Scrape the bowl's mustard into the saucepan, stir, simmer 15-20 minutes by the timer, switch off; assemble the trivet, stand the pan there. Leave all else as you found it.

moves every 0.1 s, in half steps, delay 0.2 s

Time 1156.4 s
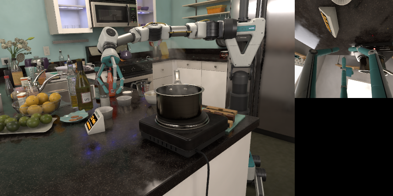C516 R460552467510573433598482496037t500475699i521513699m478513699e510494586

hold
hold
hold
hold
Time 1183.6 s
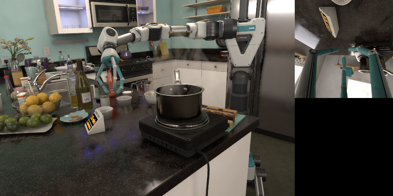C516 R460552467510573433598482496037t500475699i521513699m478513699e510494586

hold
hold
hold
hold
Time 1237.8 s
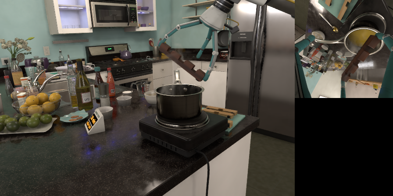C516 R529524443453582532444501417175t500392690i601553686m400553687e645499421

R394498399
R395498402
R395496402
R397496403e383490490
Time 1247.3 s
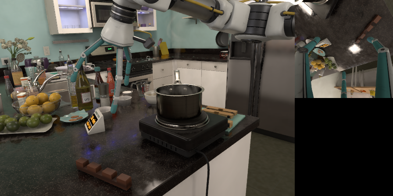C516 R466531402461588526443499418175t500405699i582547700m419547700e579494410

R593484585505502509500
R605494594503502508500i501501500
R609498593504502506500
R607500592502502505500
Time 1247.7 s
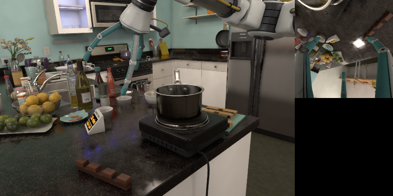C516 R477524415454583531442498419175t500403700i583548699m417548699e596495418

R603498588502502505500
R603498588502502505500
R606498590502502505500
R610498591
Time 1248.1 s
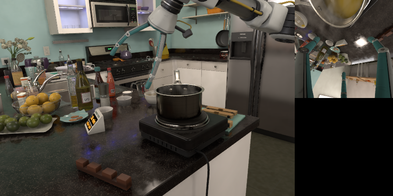C516 R494524430451581532441497419175t500403700i583548700m417548699e616498422

R613498590499502502500
R612496586499502497500e608496494
R610496581496504494500e599492490
R610496581494504493500e591488487
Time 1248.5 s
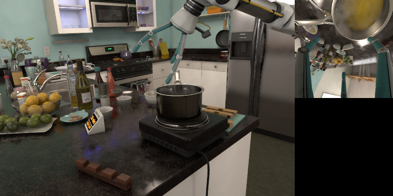C516 R512524446450580533440496420175t500403700i583548700m417548699e636500422

R614494582492502493500
R617494584493502491500
R617494584493502491500
R614496580493502491500
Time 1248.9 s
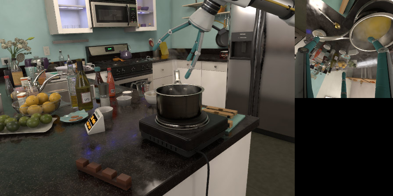C516 R531524460453583531439495421175t500403700i583548700m417548699e650498420

R611496579493502491500
R611498579493502491500
R610504576494502489500
R601528566489504485500e523494492
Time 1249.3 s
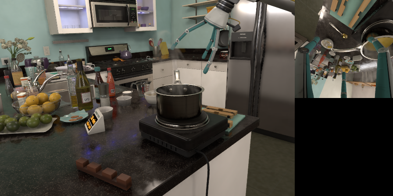C516 R550524473457586528438495422175t500403700i583548700m417548699e658497418

R590552551487504480500
R571580533483504474500
R556600520480502468500
R549614513477502465500
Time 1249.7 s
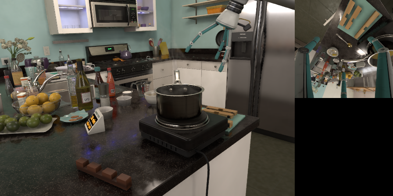C516 R566530484465591523437495423175t500403700i583548700m417548699e661497417

R548624510476502462500
R548628509476502462500
R543628506477502465500e445528514
R529624503481502471500e448530512
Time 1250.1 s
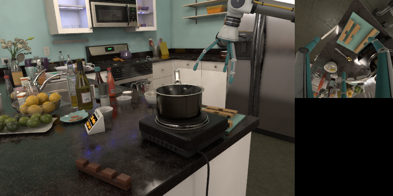C516 R576549486483598511435497424175t500403700i583548700m417548699e654501419

R513614501488502480500e455532510
R500594496494502487500e468532504
R493570495
R493540495
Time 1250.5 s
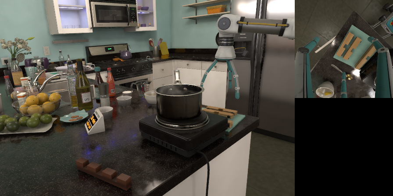C516 R582570486499600500434499425175t500403700i583548700m417548699e647505420

hold
hold
hold
hold
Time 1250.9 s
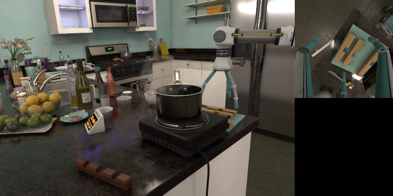C516 R581577486501600500434500425175t500403700i583548700m417548699e646507420

hold
hold
R500496496
hold
hold
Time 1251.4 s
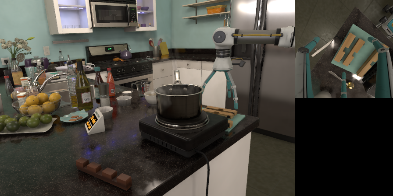C516 R581577486501600500434500425175t500403700i583548700m417548699e646507420

R500504496
R499514497
R499532497
R501544498
R501546498
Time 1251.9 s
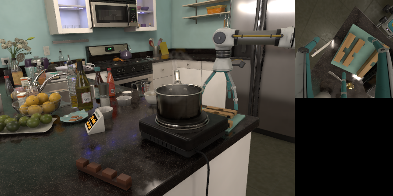C516 R581579486501600500434500425175t500403700i583548700m417548699e646508420

R499540497
R500530496
R499518497
hold
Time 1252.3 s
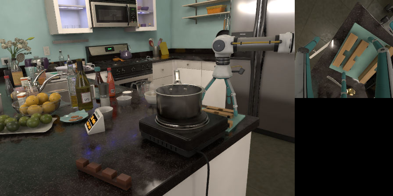C516 R581587486501600500434500425175t500403700i583548700m417548699e645511420

hold
hold
Rt500503500i498499500m503499500
Rt500509500i493496500m508496500
Rt500512500i490494500m511494500
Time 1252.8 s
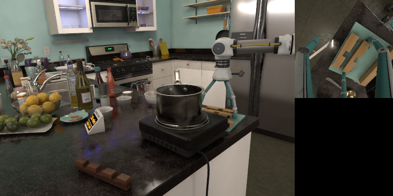C516 R581588486501600500434500425175t500404700i583548700m417547699e645512420

Rt500511500i491495500m509495500
Rt500503501i496498501m504498501
Rt500509502i485492504m516492504
Rt500519503i470484505m530484505
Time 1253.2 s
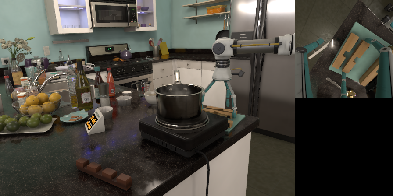C516 R581588486501600500434500425157t500417700i575542699m425542699e645512420

Rt500526503i460479504m540479504
Rt500519502m540482503
Rt500505501i465490504m535489503
Rt500476496i496511498m501508498
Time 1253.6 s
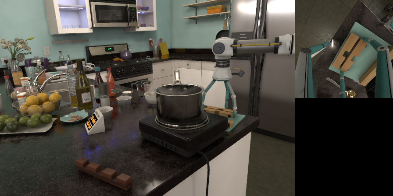C516 R581588486500600500434500425131t500443704i574530701m427530701e645512420

R501488496i496513497m501510497
R501476496i497509497m502510497
R501454498i494505499m507508499
R501442498m509507500
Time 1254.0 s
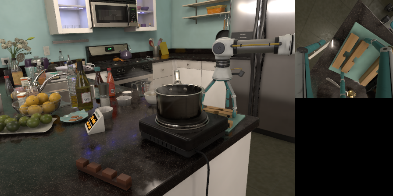C516 R581587486501600500434500425155t500420700i574542698m424539698e645511420

R501442498i493502501m509504501
R501452498i492499502m510500502
R501468498i490497503m510498503
Ri489496503m511496503
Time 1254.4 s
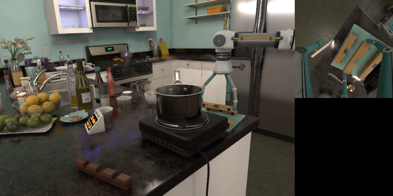C516 R581579487501600500434501425158t500419700i575546697m426547697e646509420

Ri488495503m511495503
Ri488495503m512494503
Ri487495503m513494503
Ri486496503m514494503
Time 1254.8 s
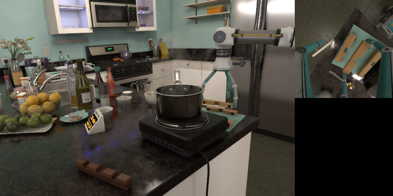C516 R581577487501600500434501425156t500419700i574543698m426544698e646508420

Ri486496503m515495504
Ri485496503
Ri484496503m516496503
Ri483496503m517496503
R501488496m518496503
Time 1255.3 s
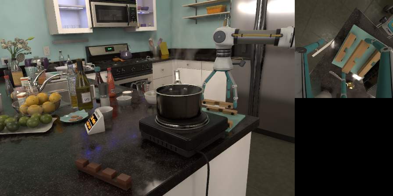C516 R581577487501600500434501425154t500419700i574541699m426541699e646508420

R503474497499498502500i482496503
R503444497503494503500i481496503m519496502e511476500
R501412496510490508500i480496503m520496502
R492384493516482515500m521496502
R482366491522476522500i479496503m521496502
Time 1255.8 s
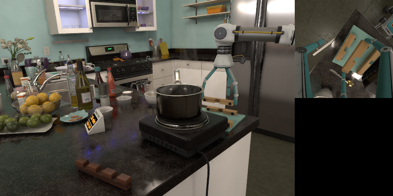C516 R581571487499600502436501423154t500419700i574541699m426541699e648505420

R472360489525470525500i478496503m522496503
R470362490526468526500i477496503
R467362491526468526500i476496503m523496503e539466488
R465362490526468526500m524496503
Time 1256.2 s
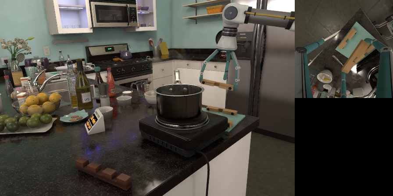C516 R577549487485598513448504415153t500419700i574541699m427541699e656500418

R460364486528466526500i475496503
R452376479528466526500i474496503m525496503
R437404464528468522500i473496503m526496503
R416436445529470518500
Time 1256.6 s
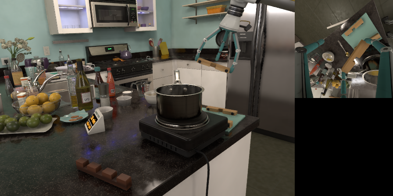C516 R570527486468592524463511408153t500419700i574541699m427541699e661495417

R397466429529472514500i472496503m527496503
R384486417530474510500i471496503m528496503
R380496411529474509500e483516506
R377500410529474509500i470495503m529495503e477514508
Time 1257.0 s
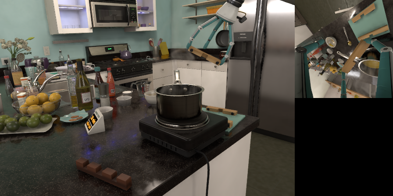C516 R554519478456584532477524406153t500419700i574541699m427541699e661496417

R377500408529474509500i469495503
R379504409529476509500i468495503m530495503
R379502411529476509500m531495503
R379502411529474509500i467495503
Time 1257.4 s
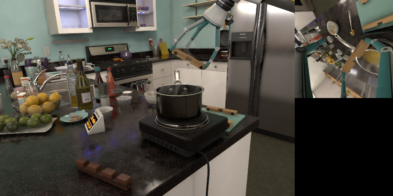C516 R534519464447576539488539409153t500419700i574541699m427541699e655498419

R381500409529474509500i466494503m532495503
R387502412529476507500m533495503
R389500411530480506500i465494503e426520512
R391500407531482504500i464494503m534495503
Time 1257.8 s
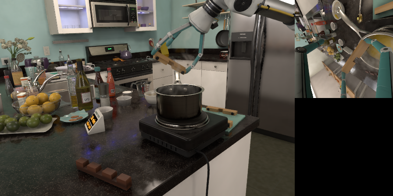C516 R514519451439567542499553415153t500419700i574541699m427541699e644502421

R389500402533482503500m535495503
R387500399533482503500i463494502
R388502397534482501500i462494502m536495503
R390502398534482501500
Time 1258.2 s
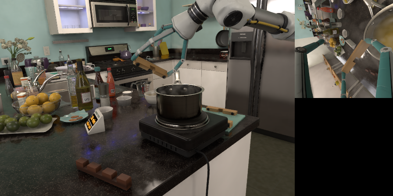C516 R495519436433558547506567426153t500419700i573541699m427541699e628505423

R389502400534484501500i461494502m537494503
R389500400533484503500m538494503
R389504400533484503500i460493502m539494503
R394508399535482503500
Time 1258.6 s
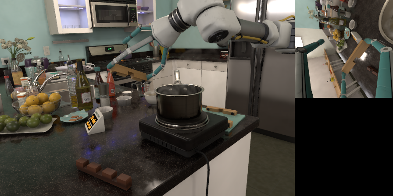C516 R477519421429548551512580441153t500419700i573541699m427541699e608507421

R405526404537484504500i459493502m540494503
R422552409538488507500m541494503
R444584415539492511500i458493502
R461610420540494514500i457493502m542494503e453580462
